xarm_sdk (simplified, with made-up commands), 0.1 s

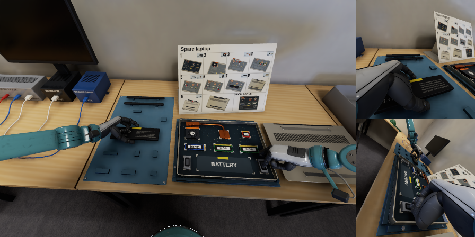R 393 -294 33, 9 14 -99, 50 85 16, 0, tips 21 44 81, 18 46 124, 6 43 75. L 510 205 20, 0 -74 -67, -100 0 0, 46, tips 15 -5 125, 15 -89 125, 6 -43 74. Base. Camera 176 5 531, 64 3 -77, 4 -100 0
right.set_servo_cartesian([393.0, -293.7, 33.2, 170.7, 0.4, 149.7])
right.set_gripper_position(0)
right.move_thumb(21.3, 43.6, 80.6)
right.move_index(17.7, 45.6, 123.8)
right.move_middle(6.1, 43.3, 74.6)
left.set_servo_cartesian([510.0, 205.4, 19.6, 179.9, -47.7, -90.1])
left.set_gripper_position(406)
left.move_thumb(15.4, -5.2, 124.7)
left.move_index(15.5, -88.8, 125.4)
left.move_middle(6.3, -43.3, 74.2)
base.move(0.0, 0.0, 0.0)

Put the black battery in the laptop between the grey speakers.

right.set_servo_cartesian([387.8, -298.3, 13.1, 172.0, 0.0, 149.9])
right.move_thumb(21.3, 43.7, 80.7)
right.move_index(16.8, 49.5, 124.8)
right.move_middle(6.0, 42.9, 74.6)
left.set_servo_cartesian([511.1, 204.9, 20.0, 179.8, -47.6, -90.0])
left.set_gripper_position(367)
left.move_thumb(15.4, -8.2, 124.7)
left.move_index(15.5, -83.8, 125.4)
left.move_middle(6.3, -43.3, 73.6)
base.move(0.1, 0.0, 0.0)
